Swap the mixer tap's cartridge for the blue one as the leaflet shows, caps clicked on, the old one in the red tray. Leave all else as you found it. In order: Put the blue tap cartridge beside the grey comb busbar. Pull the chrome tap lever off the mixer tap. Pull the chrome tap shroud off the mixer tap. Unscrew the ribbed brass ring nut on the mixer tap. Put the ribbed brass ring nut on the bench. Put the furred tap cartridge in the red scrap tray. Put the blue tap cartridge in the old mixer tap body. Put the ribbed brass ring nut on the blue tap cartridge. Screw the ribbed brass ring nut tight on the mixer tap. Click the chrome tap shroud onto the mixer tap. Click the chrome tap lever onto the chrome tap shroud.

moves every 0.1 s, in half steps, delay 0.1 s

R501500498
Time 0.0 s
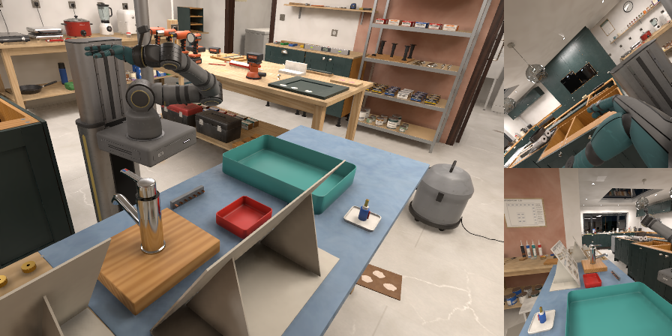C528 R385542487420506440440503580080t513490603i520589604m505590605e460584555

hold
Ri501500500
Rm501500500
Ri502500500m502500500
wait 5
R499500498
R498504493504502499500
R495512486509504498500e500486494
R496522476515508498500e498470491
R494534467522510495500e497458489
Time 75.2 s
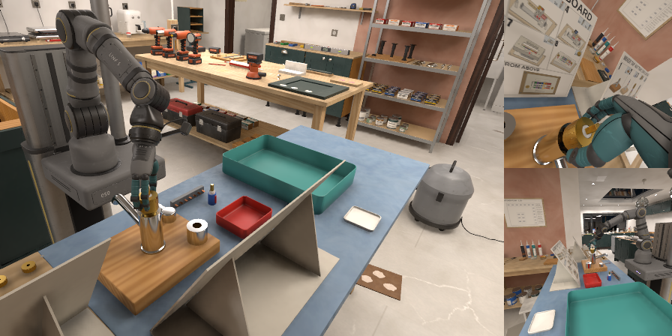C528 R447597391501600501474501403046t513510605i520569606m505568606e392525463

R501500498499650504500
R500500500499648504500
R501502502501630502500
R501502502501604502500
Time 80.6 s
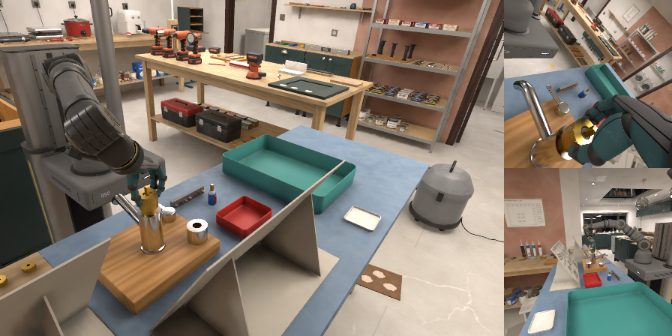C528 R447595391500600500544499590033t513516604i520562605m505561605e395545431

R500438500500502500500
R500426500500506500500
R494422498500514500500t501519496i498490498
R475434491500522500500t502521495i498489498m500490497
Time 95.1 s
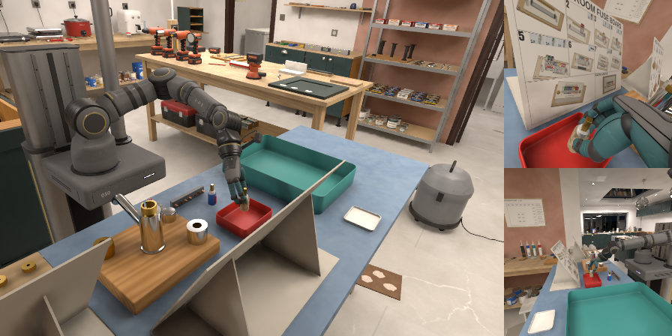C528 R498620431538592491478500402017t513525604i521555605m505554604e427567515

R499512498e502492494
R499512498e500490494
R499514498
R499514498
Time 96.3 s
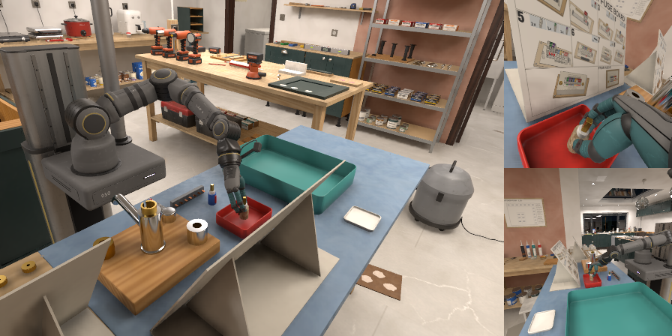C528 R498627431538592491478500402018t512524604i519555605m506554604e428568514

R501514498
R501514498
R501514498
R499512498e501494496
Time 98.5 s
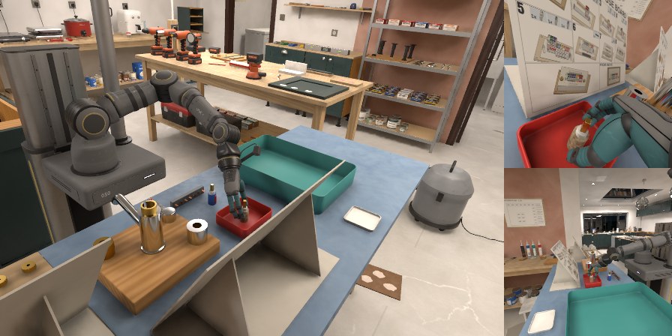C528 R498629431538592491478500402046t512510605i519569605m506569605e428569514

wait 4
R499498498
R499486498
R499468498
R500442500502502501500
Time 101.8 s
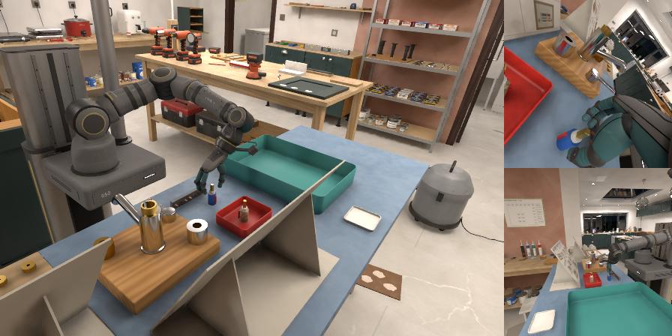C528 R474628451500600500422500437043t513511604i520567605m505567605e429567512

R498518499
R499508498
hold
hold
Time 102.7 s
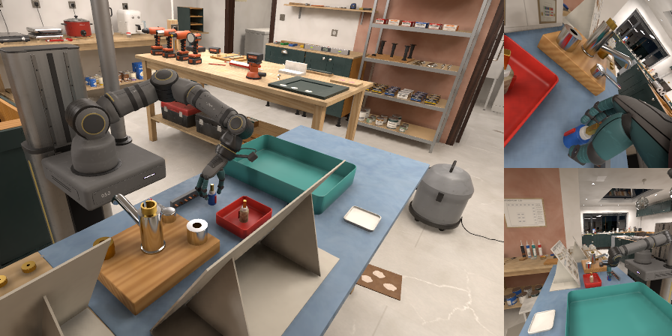C528 R474631451500600500422500437026t513519605i520558606m505558606e429568512

Rt500504500i500494500m500494500
Rt500500499i500498499m500499499
Rt501507498i499496499m500497498
Rt502516495i499494498m500494497
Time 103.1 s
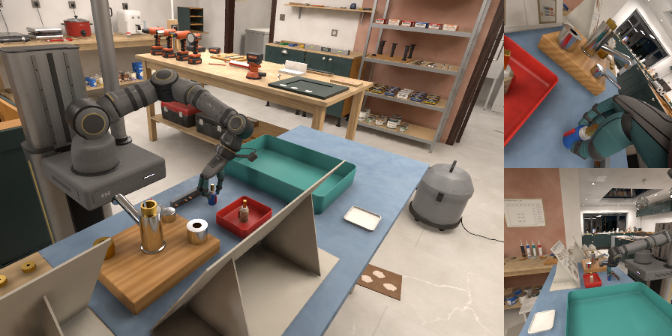C528 R474631451500600500422500437020t512521605i520554605m505554605e429568512

Rt502520494i498492498m500492497
Rt502518494i498491497
R499492498t502518494i498489497m500491497
R499480498
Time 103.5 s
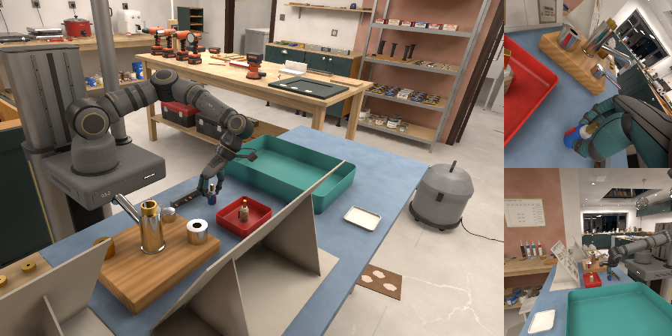C528 R474631451500600500422500437017t513524604i520555605m505554605e429568512

R499458498
R501436498500498500500t501518494
R500412500500488500500
R501396498500470500500
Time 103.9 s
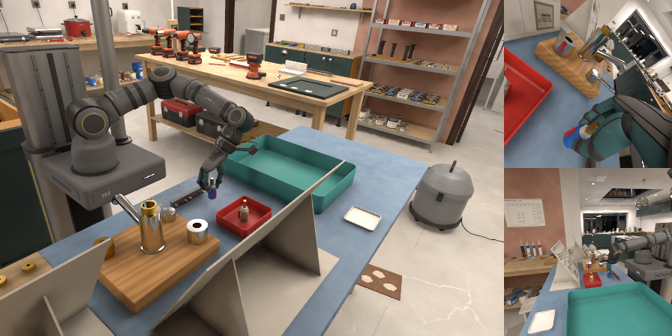C528 R474622451500600500423500436017t513524604i520554606m506554605e427564512

R499388498500452500500
R497392497500434500500
R496402493499424502500
R493412486499416502500e421424510
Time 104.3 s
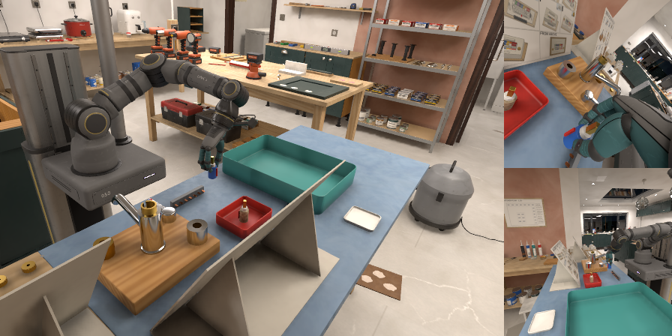C528 R474604451500600500448500414017t513524604i520554606m506554605e418554516

R490422477499412502500
R486430467500410500500
R482440460500408500500
R479448453500406500500
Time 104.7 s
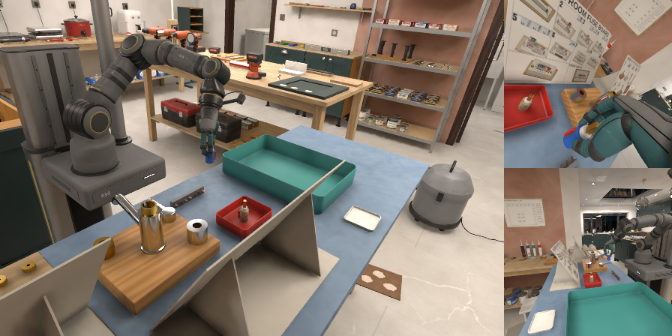C528 R472591447500600500497500400017t513524604i520554606m506554605e403540514

R477460446500406500500
R474468441500406500500
R473478439500406500500
R473486437500404500500
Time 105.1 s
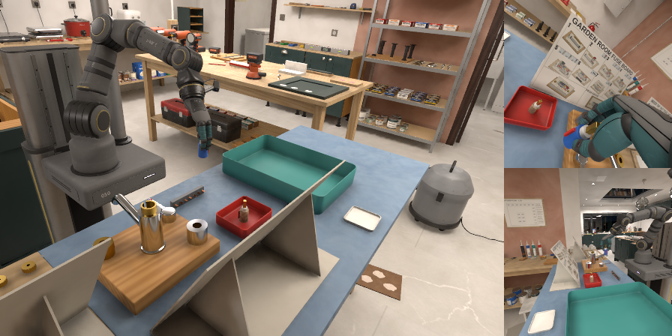C528 R468585438500600500550500413017t512524604i520554606m506554605e387527501

R473492437499404502500
R472496435499404502500
R470498432498406499500
R471500430498406499500
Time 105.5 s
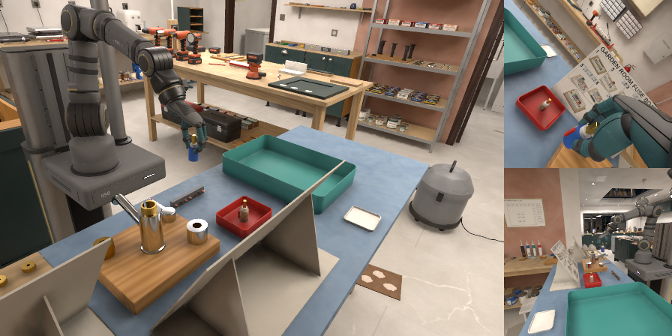C528 R464584429499600500585501447017t512524604i520554606m506554605e380523489

R469500428498406499500
R469498428498406499500
R468498425500408500500
R466498423501410498500
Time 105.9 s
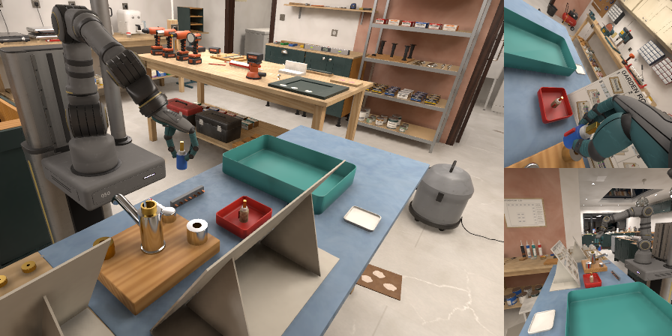C528 R459584418499600499600501498017t512524604i520554606m506554605e381522475

R462500416500414500500
R460500407500420500500e527542375
R459506404500434500500
R458514406500452500500
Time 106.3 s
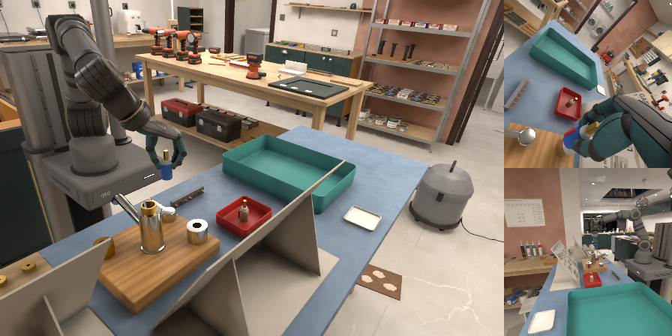C528 R453584404500600499589501545017t512524604i520554606m506554605e387527456

R464524422500470500500
R474532448
R487530472
Rt503518494m499491496
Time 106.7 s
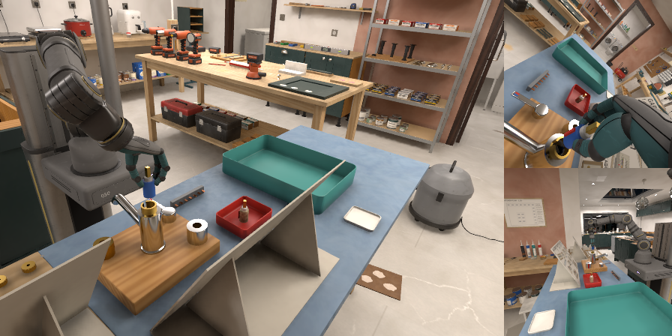C528 R447588391500600500580500561017t512524604i520554606m506554605e389535440

hold
hold
hold
hold
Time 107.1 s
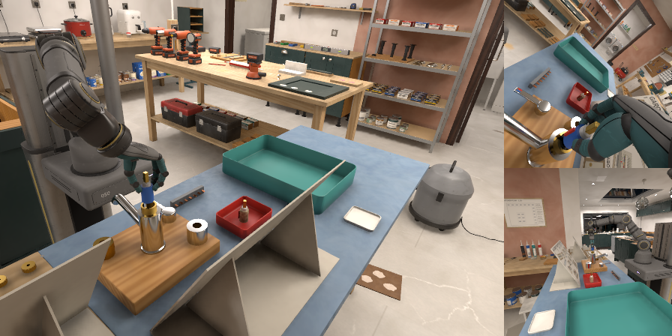C528 R447589391500600499580501560017t513524604i520554606m505553605e389535440

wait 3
R502500501
hold
hold
R500500500500496500500
R498502501499490498500t501518494m500492497
R498502501499484498500
R498504501497480497500
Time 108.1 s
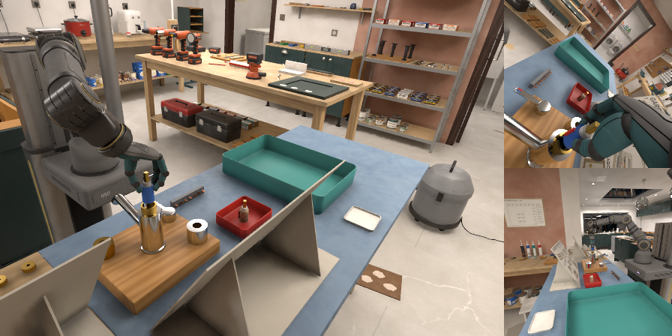C528 R447590391501600499578500563017t513524604i520554606m505554605e389536439

R498504499497480497500
R500504500497478497500
R500506500496482499500
R500508500
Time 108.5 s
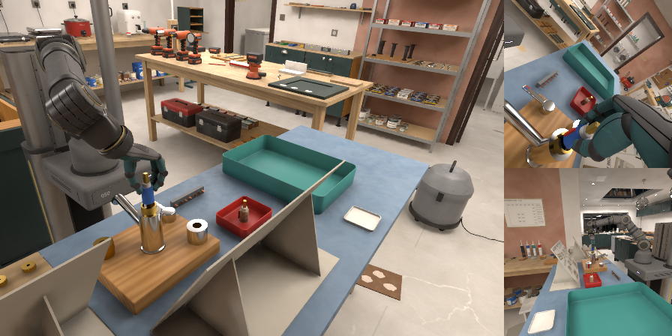C528 R447590391502600497570500572017t513524604i520554606m505554605e390537438

R500510500
R500510500
R500512500
R500512500
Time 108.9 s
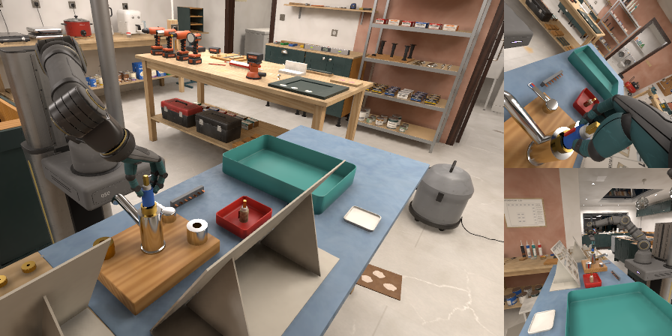C528 R447592391502600496567501574017t513524604i520554606m505554605e390537437

R500512500
R500512500
R500512500
R500514500
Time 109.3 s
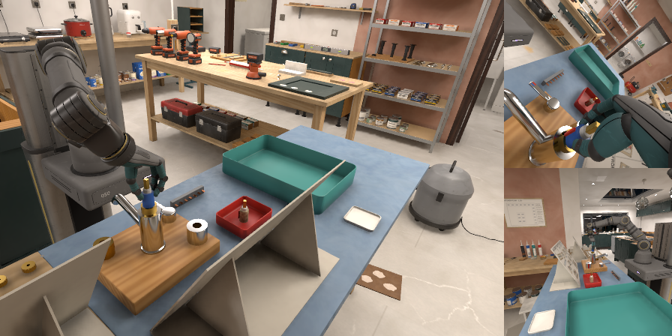C528 R447594391502600496567501574017t513524604i520554606m505554605e390537437

R500498500
hold
hold
Rt500517495i499489496
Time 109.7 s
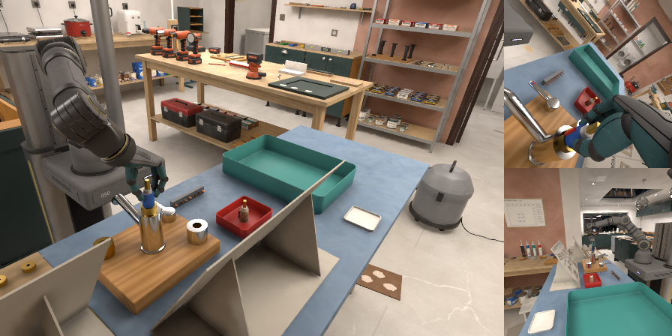C528 R447594391502600496567501574017t513524604i520554606m505554605e390537437

hold
hold
hold
R498502499501496498500
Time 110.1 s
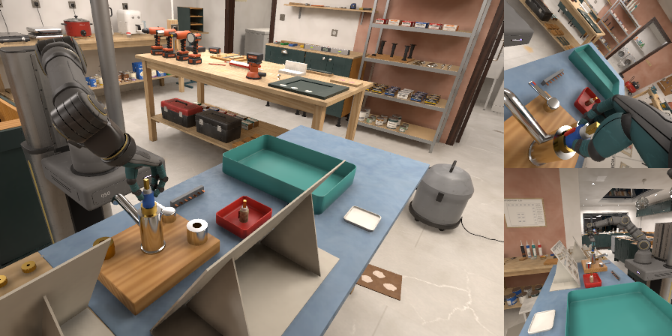C528 R447594391502600496567501574017t513523604i521554605m505553605e390537437

R498502499501492498500
R498504499500490500500
R500502500502488501500
R500502500502488501500
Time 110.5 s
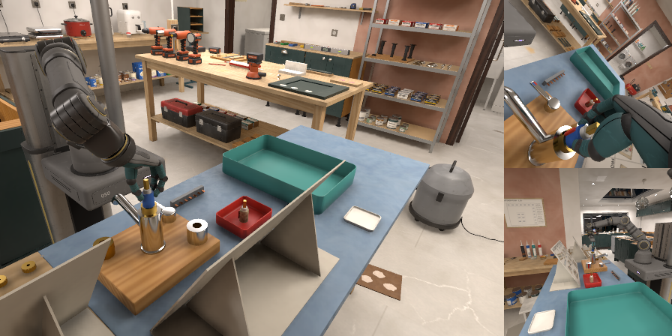C528 R447594391503600496565501576017t513524604i521554605m505553605e390538437

R498502499502488501500
R498502499500490500500
R498502499499492502500
R500504500500494500500
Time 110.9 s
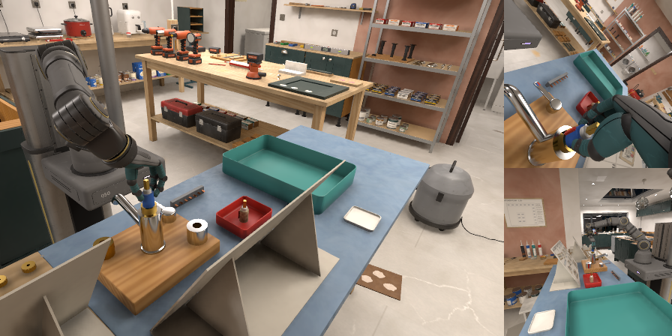C528 R447594391503600497560500580017t514523604i521554605m505553605e391539435

R500500500500500500500
hold
hold
hold
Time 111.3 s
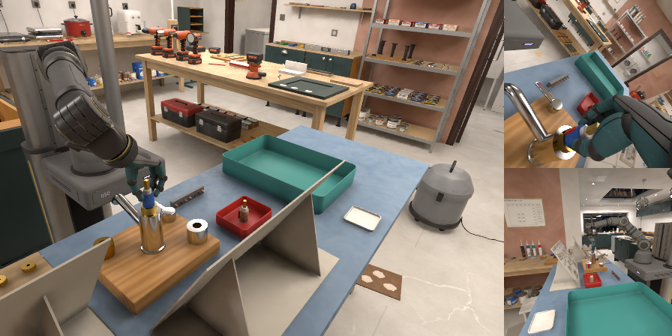C528 R447594391503600497560501580017t514523604i521553605m505553605e391539435

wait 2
R500500500500502500500
R500500500500506500500
R500502500500510500500
R498502499500510500500t498518494m500493497
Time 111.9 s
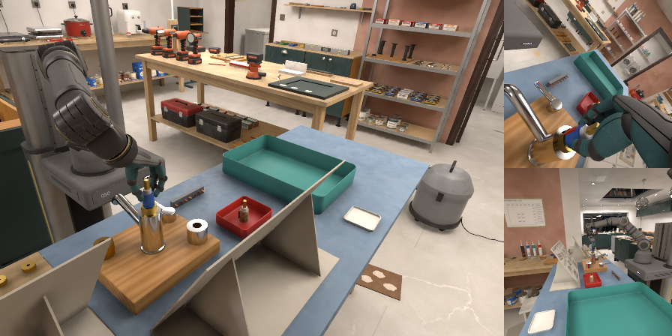C528 R447594391503600497561501579017t514523604i521553605m505553605e391539436

R498502499500510500500
R500500500500510500500
R500502500500512500500
R500502500500512500500
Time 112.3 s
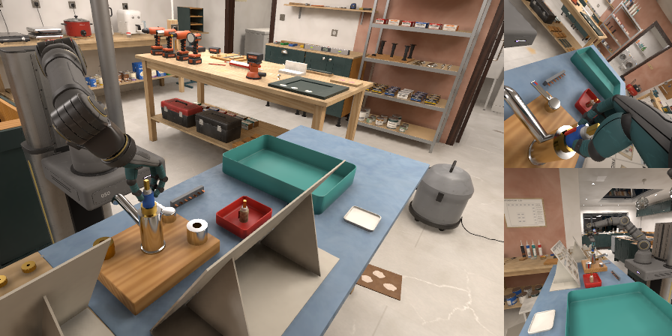C528 R447594391503600496566501575017t512524604i521553605m505553605e390538437

R500502500500512500500
R500500500500512500500
R500500500500512500500
R500502500500512500500t502518494
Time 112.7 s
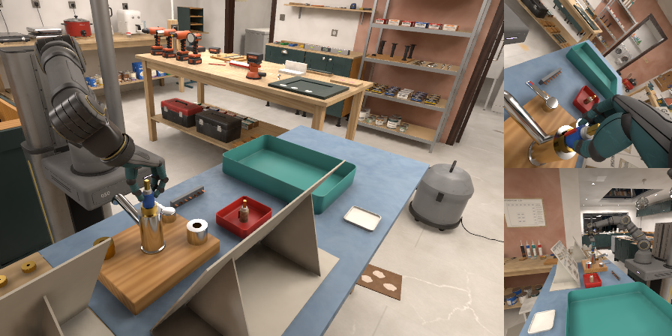C528 R447594391502600496571501570017t511524604i521553605m505554605e389537438

R500502500500512500500
R501502498500512500500
R500500500500512500500
R500500500500512500500
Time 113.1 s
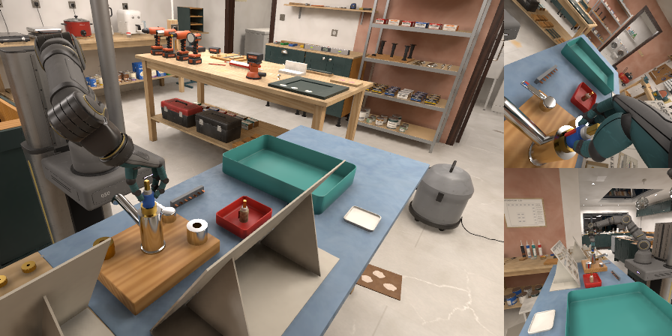C528 R447594391502600496576501565017t511524604i521553605m505554605e389535440

R500500500500510500500
R500502500500508500500t504518494
hold
R501500498500504500500
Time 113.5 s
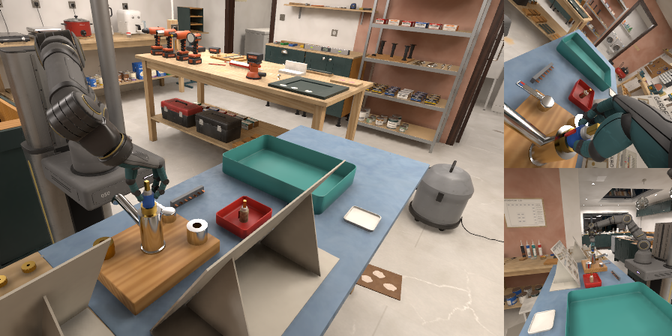C528 R447595391502600496580501560017t511524604i521553605m505554605e388534441

R500500500500504500500
R500502500
R500502500500504500500
R500502500500504500500
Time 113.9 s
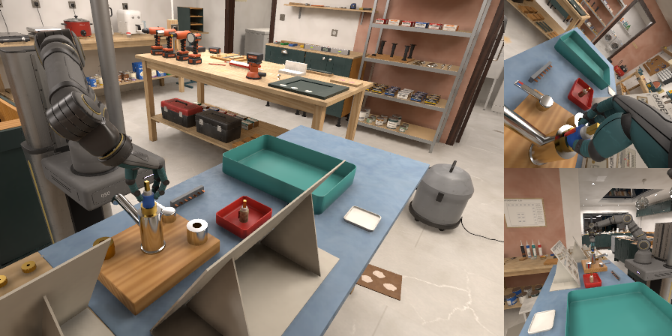C528 R447595391502600496581501559017t512524604i521553605m505554605e388534441

R500500500500504500500
R500500500500504500500
R500502500500504500500
R501502498500504500500
